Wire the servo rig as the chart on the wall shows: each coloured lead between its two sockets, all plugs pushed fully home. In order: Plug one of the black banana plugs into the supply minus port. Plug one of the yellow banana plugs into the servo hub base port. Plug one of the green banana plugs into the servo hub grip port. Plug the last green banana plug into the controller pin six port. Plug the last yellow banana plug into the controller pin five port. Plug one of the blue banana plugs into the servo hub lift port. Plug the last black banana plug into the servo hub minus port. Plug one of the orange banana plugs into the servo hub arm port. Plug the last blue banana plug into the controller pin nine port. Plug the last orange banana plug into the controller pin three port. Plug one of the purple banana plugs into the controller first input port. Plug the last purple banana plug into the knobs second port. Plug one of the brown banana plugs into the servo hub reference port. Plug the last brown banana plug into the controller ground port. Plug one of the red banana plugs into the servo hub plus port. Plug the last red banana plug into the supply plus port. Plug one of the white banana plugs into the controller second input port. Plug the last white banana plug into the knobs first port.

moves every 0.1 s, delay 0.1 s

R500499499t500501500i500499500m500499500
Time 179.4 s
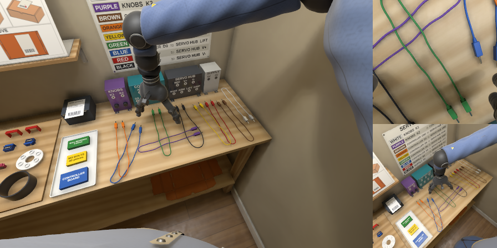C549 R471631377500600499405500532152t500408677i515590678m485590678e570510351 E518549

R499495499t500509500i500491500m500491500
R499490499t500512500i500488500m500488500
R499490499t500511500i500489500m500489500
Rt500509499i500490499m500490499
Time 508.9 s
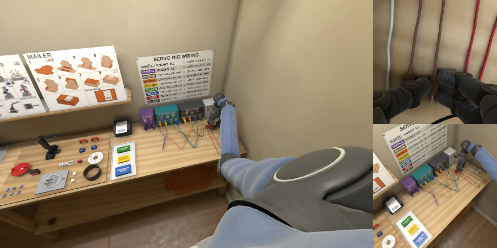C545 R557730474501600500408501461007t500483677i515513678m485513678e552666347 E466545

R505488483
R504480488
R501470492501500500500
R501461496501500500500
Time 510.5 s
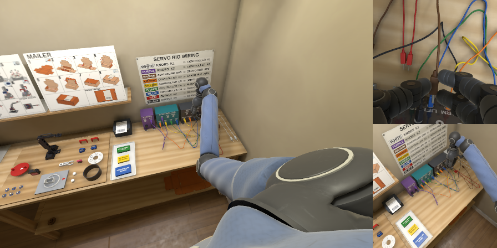C545 R522700470501600501406501467007t500484677i515513678m485513678e527664346 E466545

R464508510
R478515515500501501500
R490517516501501501500
R496514513
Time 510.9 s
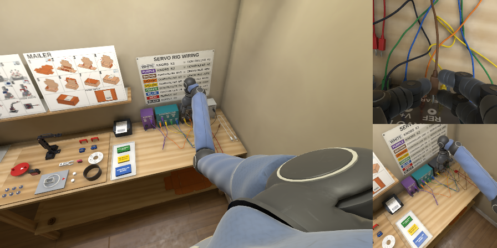C545 R507704475501600499405500469007t500484677i515513678m485513678e525660351 E466545

R499507506
R500500501
hold
hold
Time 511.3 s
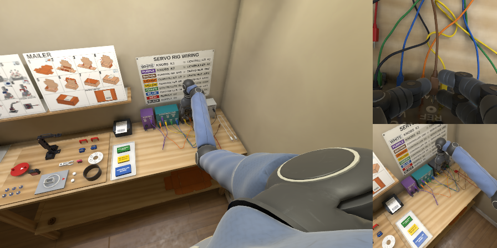C545 R505708479500600500405500469007t500484677i515513678m485513678e526658353 E466545

R499498502499501500500
R498498505499503500500
R498497505499503500500
R499498503
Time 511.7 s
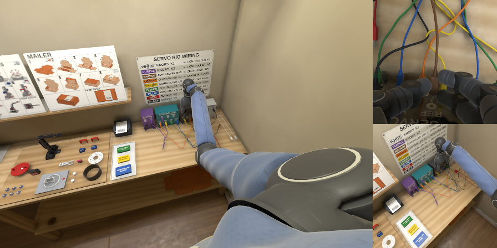C545 R505708481500600499404500471007t500484677i515513678m485513678e527656356 E466545

R498497504
R498497503
R499497501
hold
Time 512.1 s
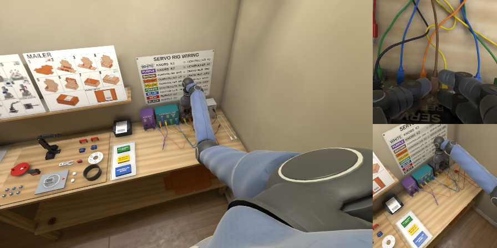C545 R504708483500600498404500472007t500484677i515513678m485513678e527654358 E466545

hold
R499498501t500516493i500488495m500488495
R499498502500499500500t500525488i500481492m500481492
R499497503500495500500t500529485i500478490m500478490
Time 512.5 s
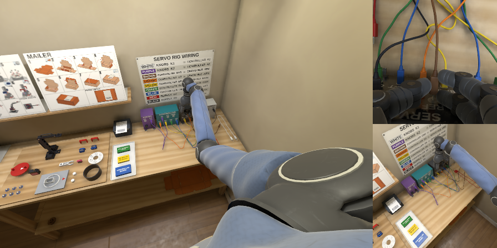C545 R504708483500600498404500472007t500484677i515513678m485513678e527654358 E466545

R499497505501492500500
R499497504501494500500i500477490
R499497502500498500500t500521490i500483493m500484493
R499497500t500507497i500494498m500494498
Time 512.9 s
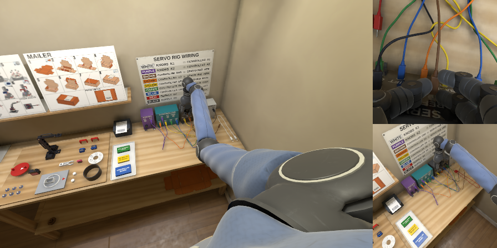C545 R504708484501600498407500464005t500485677i515513678m485512678e527653360 E466545

R500498499t500499500i500501500m500501500
R500498499t500498500i500502500m500502500
Rt500497500i500503500m500504500
R499498499
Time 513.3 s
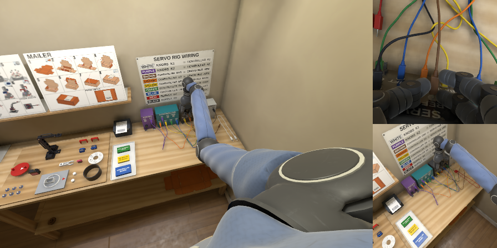C545 R505708484501600498407500463009t500482677i515515678m485513678e527653360 E466545

R499499497501501500500
R501501489501507500500
R503503482502512500500t500505500i500495500m500498501
R502502486502508500500t500506500
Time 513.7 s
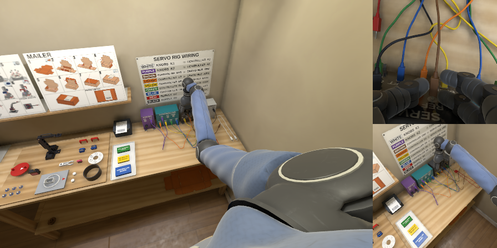C545 R505709482500600499405500468013t500480677i515517678m485515678e527655357 E466545

R501500494500503500500i500494500m500496501
R500499499t500500499i500494500m500500499
Rt500502499i500499500m500497499
Rt500513495i500492496m500489496
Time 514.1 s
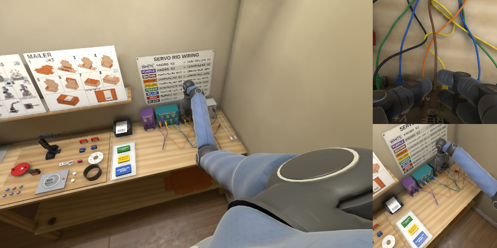C545 R505710479500600500403500475006t500484677i515511679m485515679e527658354 E466545

Rt500523489i500485492m500481492
R499497499t500529485i500479489m500476489
R499497500m500476489
R498497502i500482491
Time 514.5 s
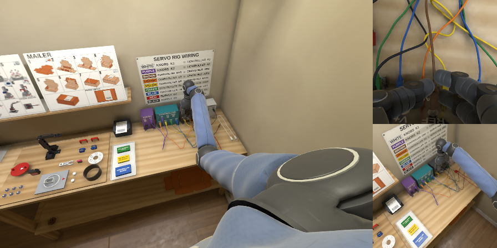C545 R505710479500600500403500475000t500488675i515507677m485514678e527658354 E466545

R498497504
R498496505
R497496505
R497497505
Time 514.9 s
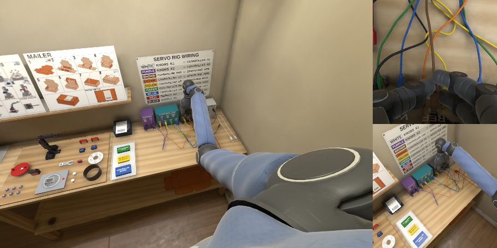C545 R505710480500600499403500475000t500489675i515506676m485514679e527657355 E466545

R497497504
hold
hold
R499497500
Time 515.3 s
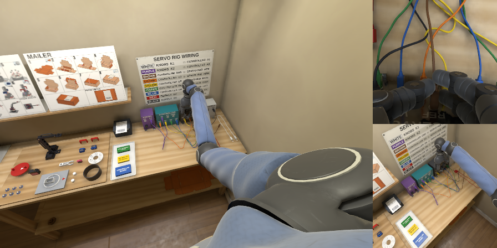C545 R505710481501600499403500475000t500489675i515506676m485514679e527656356 E466545

R500498497i500484492
Rt500517491i500491495m500483492
R500498498t500502498i500504500m500495497
Rt500491501i500513502m500504499
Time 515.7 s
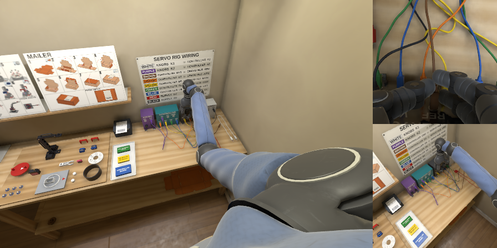C545 R505710481500600499403500475000t500489675i515506676m485514679e527657355 E466545

Rt500490501i500513501m500506499
Rt500490502i500512502
Rt500495501i500505501
Rt500499500m500501500
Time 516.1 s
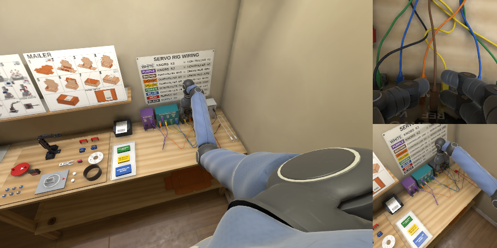C545 R505710481500600500403500475017t500480676i515519678m485519678e527657355 E466545

Ri500499500
hold
R499498499
R499498498
R500495497
R502485493
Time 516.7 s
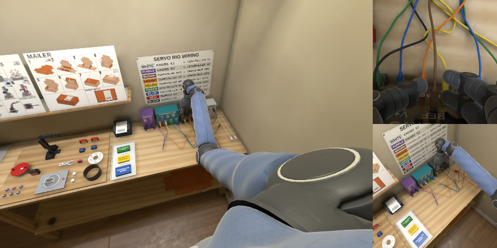C545 R505710480500600500403500475019t500479676i515520678m485520678e527657355 E466545

R507475491500501500500
R522477494500506500500
R539485498500511500500
R549493502500514500500
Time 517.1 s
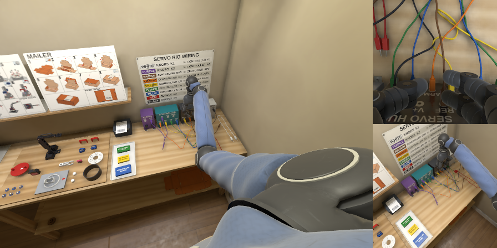C545 R513701478500600500402500481019t500479676i515520678m485520678e527659353 E466545

R553498504500515500500
R554500504500516500500
R552500503500516499500
R552499504500515499500
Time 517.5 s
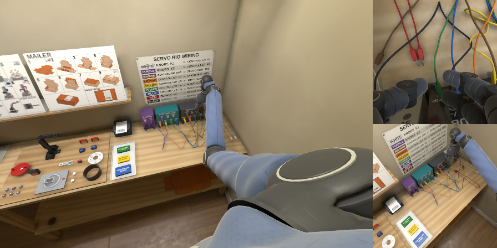C545 R536701480499600500400499505019t500479676i515520678m485520678e535660353 E466545

R553499504500515499500
R553499503500516499500
R550500503500515500500
R540499503500512500500
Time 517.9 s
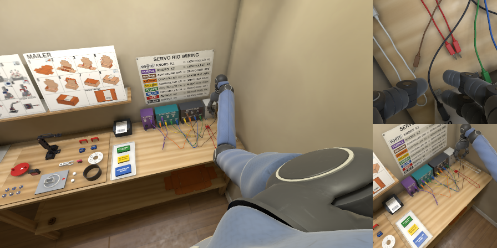C545 R559702483500600499404500529019t500479676i515520678m485520678e547659355 E466545

R528498502501508499500
R514498499501504499500
hold
hold
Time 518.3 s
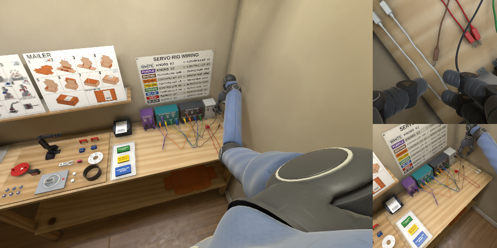C545 R569702484499600500408499538019t500479676i515520678m485520678e553658356 E466545

hold
R494503489500501500500
R490508480500502500500
R491514482
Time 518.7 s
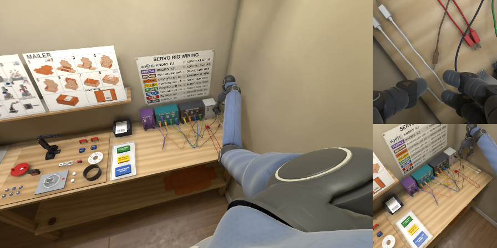C545 R568704481500600500408500539019t500479676i515520678m485520678e552659355 E466545

R495519490
R498523496
R499524499
R500524499
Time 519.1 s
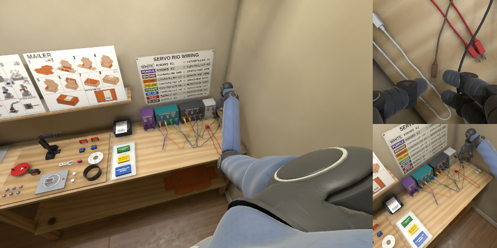C545 R566713478500600500408500540019t500479676i515520678m485520678e552663350 E466545

R500523498
R499523498
R499523498
R500520498m500499501
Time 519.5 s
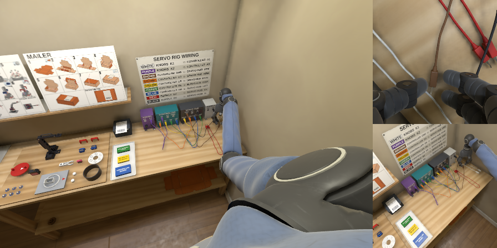C545 R566725478500600500408500540019t500479676i515520678m485520678e554664348 E466545

R500515499
R499507499
hold
Rt500504500i500495500m500495500
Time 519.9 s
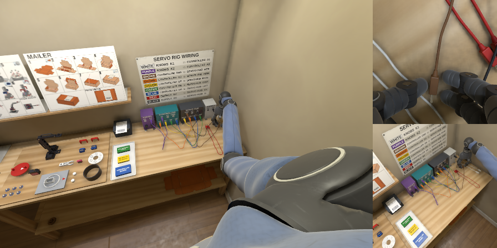C545 R566730478500600500408500540018t500479676i515519678m485519678e555664348 E466545

hold
Ri500495500m500494500
Rt500504500i500495500m500494500
Rt500504500i500495500m500495500
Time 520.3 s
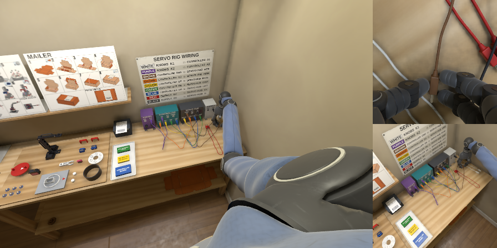C545 R566730478500600500408500540011t500481676i515515678m485514678e555664349 E466545

Rt500499500i500495500m500494500
Rt500502499i500498499m500497499
Rt500506498i500495498m500495498
Rt500510497i500494497m500493497
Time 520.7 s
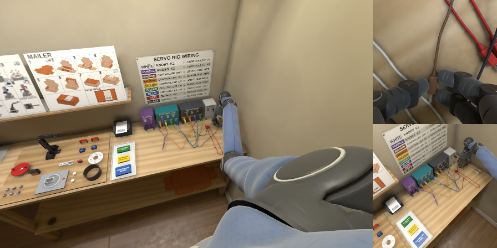C545 R566730478500600500408500540009t500480677i515513678m485511678e555664349 E466545

Rt500510497
hold
Ri500494498
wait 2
R499489498
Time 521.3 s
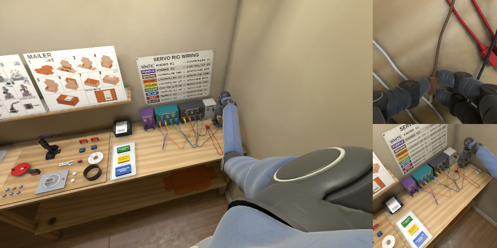C545 R566730478500600500408500540007t500482676i515512678m485511678e555664349 E466545

R499474498
R500460499501501500500
R500454498
R500452498
